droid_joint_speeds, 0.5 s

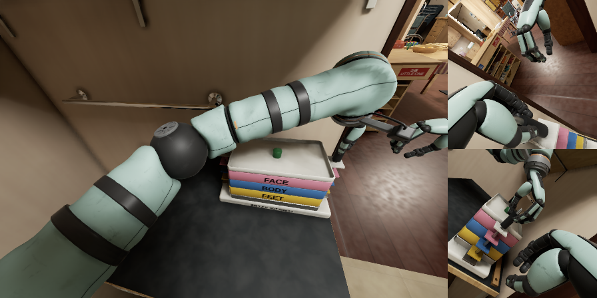R joints 73 64 -24 59 155 -109 -30, 623 -317 197, 5 34 -94, 21 91 35, 14, tips 13 26 105, 18 53 105, 3 53 105. L joints 112 13 -58 63 89 -89 64, 595 -175 215, 2 0 -100, -82 57 -2, 11, tips 13 -27 104, 18 -49 105, 4 -52 105. Torso joints 132. Base. Head 14 24. Camera 234 20 486, 74 22 -64, 23 -97 -7

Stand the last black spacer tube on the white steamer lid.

[0.00, 0.00, 0.00, 0.00, 0.00, 0.00, 0.00, 0.82, 0.000, 0.000, 0.000, 0.000, 0.000, 0.000, 0.000, 0.000, 0.000, -0.02, 0.00, -0.01, 0.02, -0.02, 0.01, 0.01, 1.00, 0.000, 0.000, 0.000, 0.000, 0.000, 0.000, 0.000, 0.000, 0.000, 0.000, 0.000, 0.000, 0.000, 0.00, 0.00]
